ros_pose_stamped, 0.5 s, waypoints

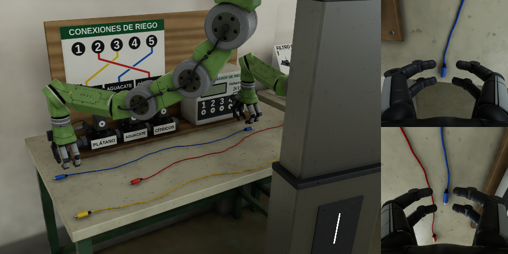R 563 -130 49, 0 0 -100, 96 27 -1, 34, tips 18 -28 131, 18 23 131, -18 23 131, -18 -23 131. L 435 616 48, 0 -1 -100, -96 -27 0, 34, tips 18 27 131, 18 -23 131, -18 -23 131, -18 23 131. Base. Camera -801 646 704, 85 -33 -40, -36 -93 1
right_pose: {position: {x: 0.5625, y: -0.1303, z: 0.0490}, orientation: {x: -0.604, y: -0.797, z: 0.002, w: 0.001}}
right_gripper: {position: 0.0343}
right_thumb: {thumb_x: 0.0184, thumb_y: -0.0276, thumb_z: 0.1310}
right_index: {index_x: 0.0184, index_y: 0.0227, index_z: 0.1305}
right_middle: {middle_x: -0.0184, middle_y: 0.0227, middle_z: 0.1305}
right_ring: {ring_x: -0.0184, ring_y: -0.0227, ring_z: 0.1305}
left_pose: {position: {x: 0.4346, y: 0.6159, z: 0.0480}, orientation: {x: 0.796, y: -0.605, z: 0.003, w: 0.003}}
left_gripper: {position: 0.0341}
left_thumb: {thumb_x: 0.0184, thumb_y: 0.0274, thumb_z: 0.1312}
left_index: {index_x: 0.0184, index_y: -0.0227, index_z: 0.1309}
left_middle: {middle_x: -0.0184, middle_y: -0.0227, middle_z: 0.1309}
left_ring: {ring_x: -0.0184, ring_y: 0.0227, ring_z: 0.1309}
base: {forward: 0.0000, left: 0.0000, turn_left: 0.000}

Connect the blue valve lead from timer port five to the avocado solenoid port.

right_pose: {position: {x: 0.5664, y: -0.1308, z: 0.0433}, orientation: {x: -0.631, y: -0.776, z: -0.001, w: 0.001}}
right_gripper: {position: 0.0281}
right_thumb: {thumb_x: 0.0184, thumb_y: -0.0226, thumb_z: 0.1310}
right_index: {index_x: 0.0184, index_y: 0.0219, index_z: 0.1306}
right_middle: {middle_x: -0.0184, middle_y: 0.0219, middle_z: 0.1306}
right_ring: {ring_x: -0.0184, ring_y: -0.0219, ring_z: 0.1306}
left_pose: {position: {x: 0.4321, y: 0.6193, z: 0.0426}, orientation: {x: 0.774, y: -0.633, z: -0.001, w: -0.001}}
left_gripper: {position: 0.0271}
left_thumb: {thumb_x: 0.0184, thumb_y: 0.0225, thumb_z: 0.1295}
left_index: {index_x: 0.0184, index_y: -0.0220, index_z: 0.1305}
left_middle: {middle_x: -0.0184, middle_y: -0.0220, middle_z: 0.1305}
left_ring: {ring_x: -0.0184, ring_y: 0.0220, ring_z: 0.1305}
